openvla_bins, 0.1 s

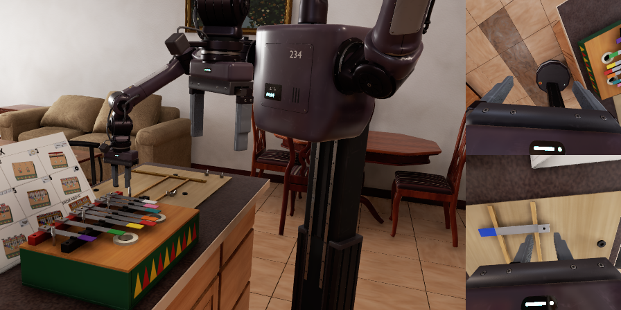R -392 100 1503, -5 97 24, -95 -12 30, 38. L -26 -32 705, -5 97 24, -63 -21 75, 110. Base. Camera 548, 5 -97 -24

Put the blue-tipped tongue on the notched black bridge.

127 129 127 128 129 128 87 128 128 128 128 128 128 255 128 128 128
